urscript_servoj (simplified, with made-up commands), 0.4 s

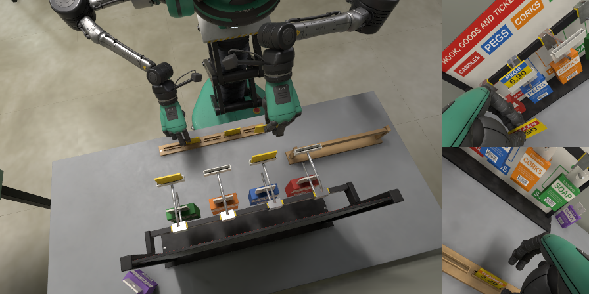R joints -22 89 17 136 48 -55 60, 435 -277 839, -1 4 -100, 100 0 -1, 36, tips 15 21 124, 23 72 126, 6 72 126, -10 40 66, -21 39 60. L joints 106 15 -78 89 60 -93 70, 564 -41 1031, -1 0 -100, -100 -1 1, 0, tips 15 -38 124, 24 -51 126, 6 -53 124, -10 -42 56, -22 -42 51. Torso joints 197. Base. Camera 832 -210 1605, -38 5 -92, 21 98 -3
right: servoj([-0.3818, 1.5572, 0.2912, 2.3689, 0.8394, -0.9605, 1.0419])
right: rq_move(159)
right: set_thumb([0.015, 0.021, 0.124])
right: set_index([0.023, 0.072, 0.126])
right: set_middle([0.006, 0.072, 0.126])
right: set_ring([-0.010, 0.040, 0.066])
right: set_little([-0.021, 0.039, 0.060])
left: servoj([1.8527, 0.2699, -1.3538, 1.5558, 1.0460, -1.6218, 1.2282])
left: rq_move(255)
left: set_thumb([0.015, -0.038, 0.124])
left: set_index([0.024, -0.051, 0.126])
left: set_middle([0.006, -0.053, 0.124])
left: set_ring([-0.010, -0.042, 0.056])
left: set_little([-0.022, -0.042, 0.051])
set_torso([0.197])
set_base([0.000, 0.000, 0.0000])

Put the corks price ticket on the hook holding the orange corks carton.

right: servoj([-0.4035, 1.6641, 0.2650, 2.3619, 0.8014, -0.9273, 1.1286])
right: rq_move(160)
right: set_thumb([0.015, 0.021, 0.125])
right: set_index([0.024, 0.072, 0.126])
left: servoj([1.9247, 0.3122, -1.2787, 1.3255, 1.0984, -1.5932, 0.9551])
left: set_thumb([0.017, -0.054, 0.118])
left: set_index([0.021, -0.041, 0.121])
left: set_middle([0.005, -0.047, 0.121])
left: set_ring([-0.011, -0.042, 0.056])
